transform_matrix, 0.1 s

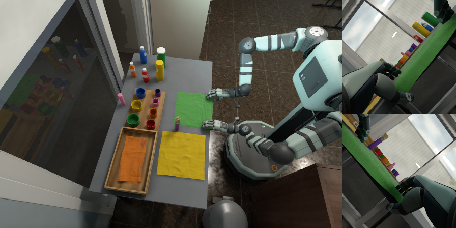R 516 -102 -17, 63 -3 -77, 77 -1 63, 38, tips 13 14 105, 18 65 105, 3 65 105, -11 65 102. L 551 88 -18, 63 -15 -76, -74 17 -65, 57, tips 12 -5 104, 18 -74 105, 4 -75 105, -10 -75 102. Base. Camera 775 577 971, -1 -50 -87, -100 0 1
right matrix: 0.023 0.773 0.634 0.516 1.000 -0.008 -0.026 -0.102 -0.015 0.634 -0.773 -0.017; gripper: 0.038; thumb: 0.013 0.014 0.105; index: 0.018 0.065 0.105; middle: 0.003 0.065 0.105; ring: -0.011 0.065 0.102
left matrix: -0.227 -0.744 0.629 0.551 -0.974 0.169 -0.152 0.088 0.007 -0.647 -0.763 -0.018; gripper: 0.057; thumb: 0.012 -0.005 0.104; index: 0.018 -0.074 0.105; middle: 0.004 -0.075 0.105; ring: -0.010 -0.075 0.102
base: 0.000 0.000 0.000

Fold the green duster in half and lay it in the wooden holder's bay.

right matrix: 0.023 0.773 0.633 0.516 1.000 -0.008 -0.026 -0.102 -0.016 0.634 -0.773 -0.017; gripper: 0.036; thumb: 0.013 0.015 0.105; index: 0.018 0.063 0.105; middle: 0.004 0.063 0.105; ring: -0.011 0.063 0.102
left matrix: -0.228 -0.744 0.628 0.550 -0.974 0.169 -0.153 0.088 0.008 -0.647 -0.763 -0.018; gripper: 0.055; thumb: 0.013 -0.007 0.104; index: 0.018 -0.072 0.105; middle: 0.004 -0.073 0.105; ring: -0.010 -0.073 0.102
